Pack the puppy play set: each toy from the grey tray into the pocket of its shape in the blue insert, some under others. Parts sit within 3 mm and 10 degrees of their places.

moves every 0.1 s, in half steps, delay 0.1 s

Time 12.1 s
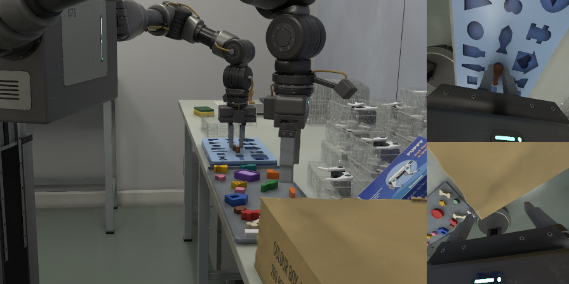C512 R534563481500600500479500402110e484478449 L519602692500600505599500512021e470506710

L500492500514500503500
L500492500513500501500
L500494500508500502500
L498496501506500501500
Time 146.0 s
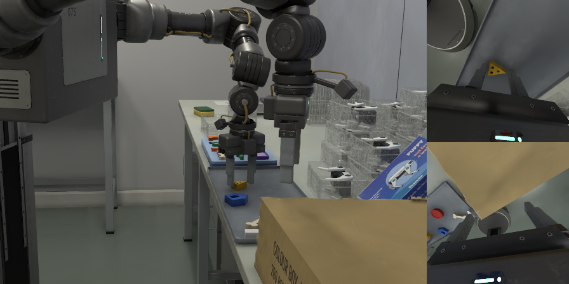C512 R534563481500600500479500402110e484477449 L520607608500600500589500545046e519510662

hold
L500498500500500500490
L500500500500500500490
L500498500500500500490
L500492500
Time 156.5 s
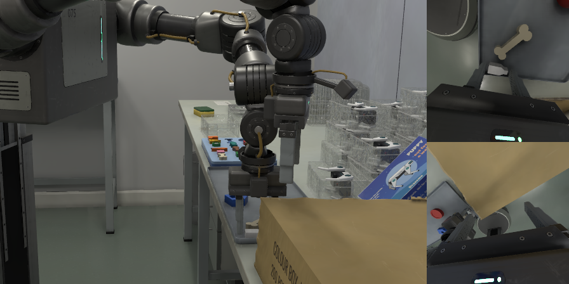C512 R534563481500600500479500402110e484477449 L524607524500600500600500502051e518512579

L500500500500500500460
L500498500500500500460
L500498500500500500490
L500492500500500500490
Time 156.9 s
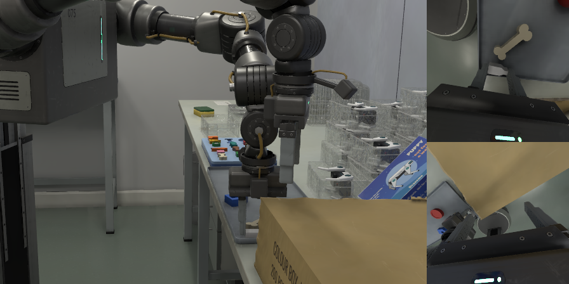C512 R534563481500600500479500402110e484477449 L524607524500600500600500502041e517512578

L500486500500500500490
L499472503
L499464506e505470508
L497460518e513466520
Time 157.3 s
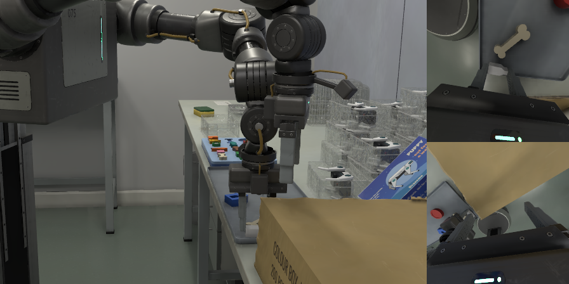C512 R534563481500600500479500402110e484477449 L524603524500600500600500502041e518508580

L496466538e520470539
L493476568e527468566
L490486596500498500500e530464585
L488494619e532474607
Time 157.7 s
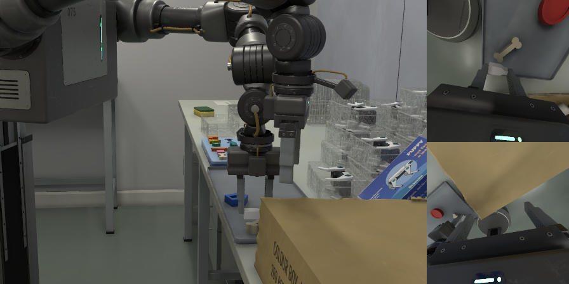C512 R534563481500600500479500402110e484477449 L523597534500600500600500502041e523501592

L486498634501498502500e529484621
L484498640501496502500
L484500643
L484500643501498502500
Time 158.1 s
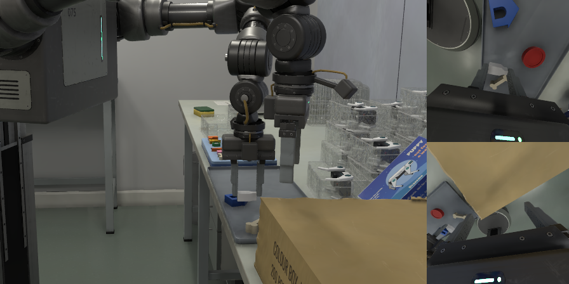C512 R534563481500600500479500402110e484477449 L520596560500600500600500505041e528499617

L485500644501498502500e493496639
L484500643e483490638
L484500643501498502500
L484500643500498500500
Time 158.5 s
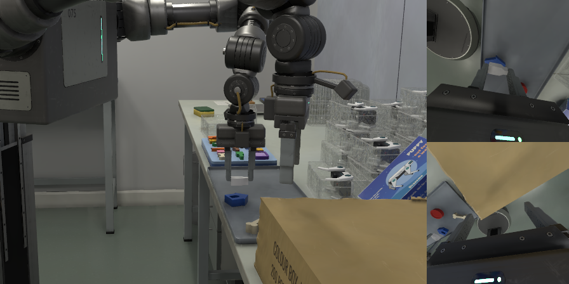C512 R534563481500600500479500402110e484477449 L517596586500600500600500506041e527499639

L484502643500496500500
L485500644
L486500642
L484500643503498501500
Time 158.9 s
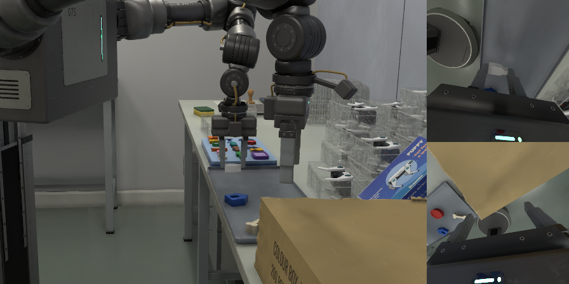C512 R534563481500600500479500402110e484477449 L514596618500600499600500507041e511500676

L484500643
L484500640500496500500
L484500640500496500500
L484500643
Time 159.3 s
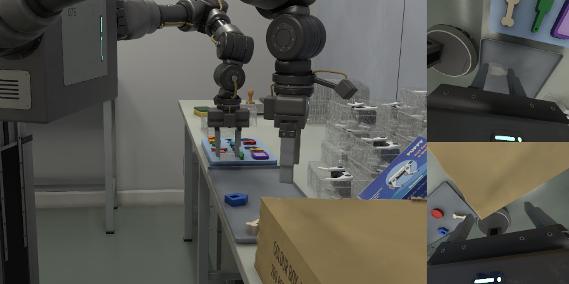C512 R534563481500600500479500402110e484477449 L511596647500600499600501509041e486502701

L484500643502498499500
L484500640
L487500633502498499500
L489502618503498501500
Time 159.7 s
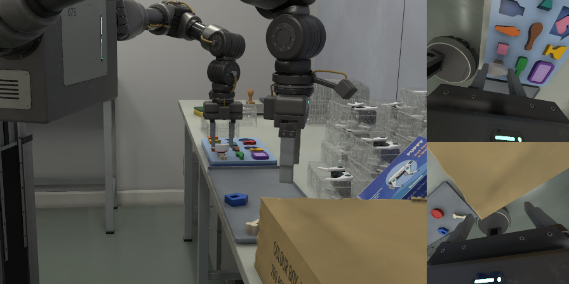C512 R534563481500600500479500402110e484477449 L507596676500600499599500511041e461507713

L490504601503498501500
L494508573
L497512544502498499500
L501514523
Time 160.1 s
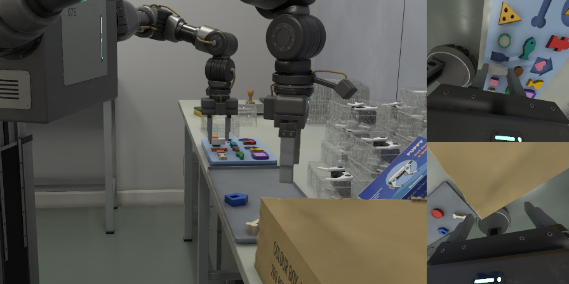C512 R534563481500600500479500402110e484477449 L505598695499600500599501512041e453508715

L501512509
L501508502
L502506499
hold
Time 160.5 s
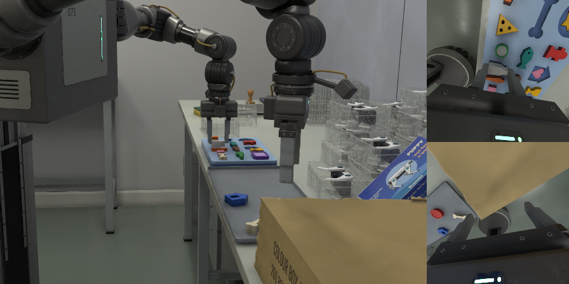C512 R534563481500600500479500402110e484477449 L505600697500600500599500513041e453508715

hold
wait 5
L497500499
L497504499
L498508501
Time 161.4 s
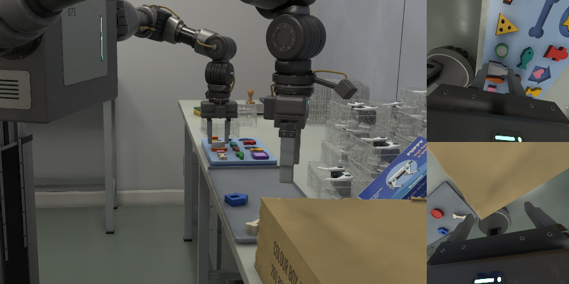C512 R534563481500600500479500402110e484477449 L505601697500600500599500513041e453508715

L500508500
L500508500
L500506500
L500506500
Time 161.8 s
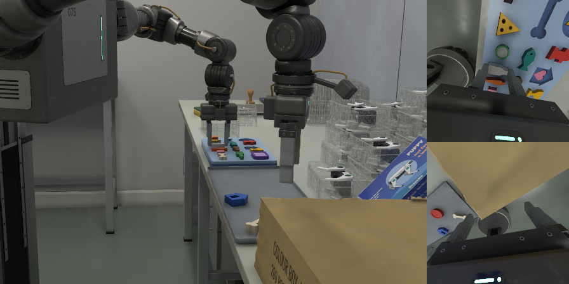C512 R534563481500600500479500402110e484477449 L505602697500600500599500513041e453508715

L500506500
L500506500500502500510
L500504500500502500505
L500500500500500500500
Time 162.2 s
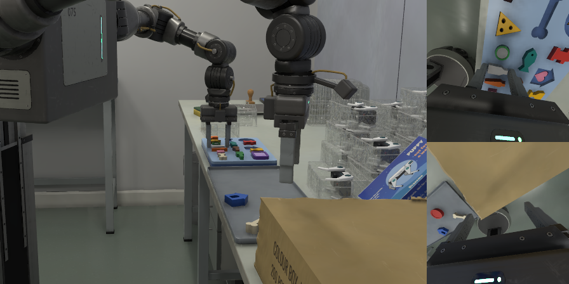C512 R534563481500600500479500402110e484477449 L505603697500600500599500512051e454508714

hold
hold
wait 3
L500490500
L499480498e493506500
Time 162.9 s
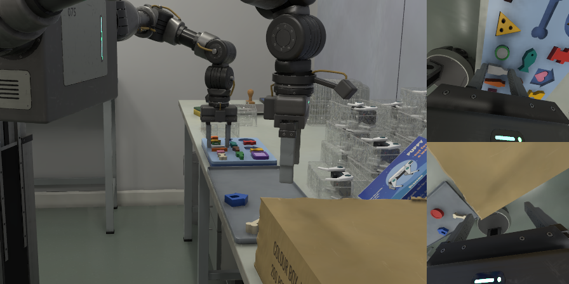C512 R534563481500600500479500402110e484477449 L505603697500600500599500512046e454508715

L500472493500502500500e491508501
L502472485500504500505
L502480458500512500500
L506490427500522500500
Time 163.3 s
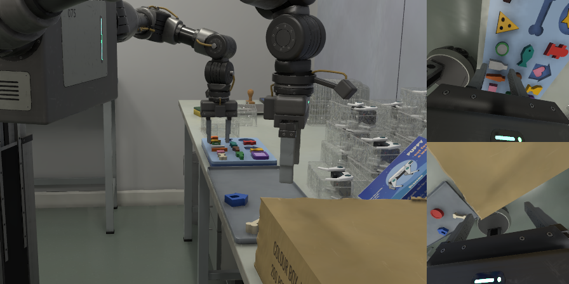C512 R534563481500600500479500402110e484477449 L505598695500600500599500510050e453509715

L507498396500532500500
L512500374500538500500
L511500360498542501500
Re500498500 L512498358498544501500e622476446
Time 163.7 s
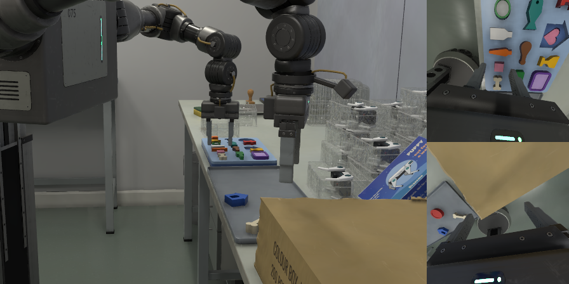C512 R534563481500600500479500402110e484477449 L507598673500600501599500487051e470506710

L512498358498544501500e630476429
L512498355500544500500e637478413
L512500358498542501500e631488396
L512500358498544501500
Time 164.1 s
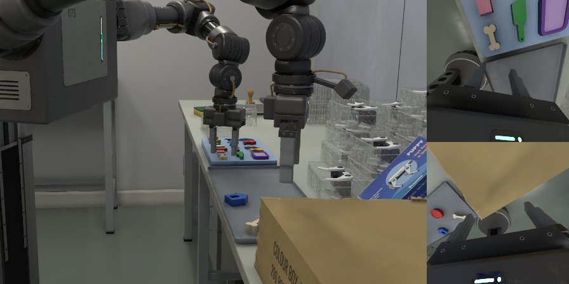C512 R534563481500600500479500402110e484477449 L510597644500600501590500457051e497502692

L510500359498544501500
L511500356500544500500
L511500356500542500500e589494356
L512500358497542499500e570496352
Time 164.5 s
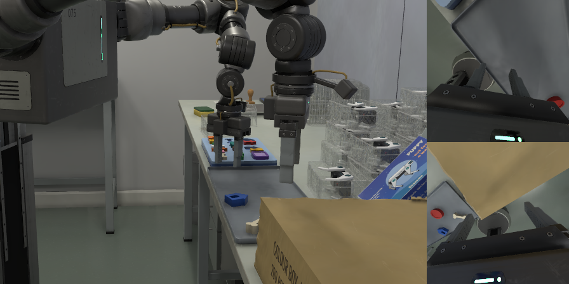C512 R534563481500600500479500402110e484477449 L512598615500600501573501432051e518502664

L513498359497544499500
L509500369500540500500
L508500389500534500500
L507504417500524500500
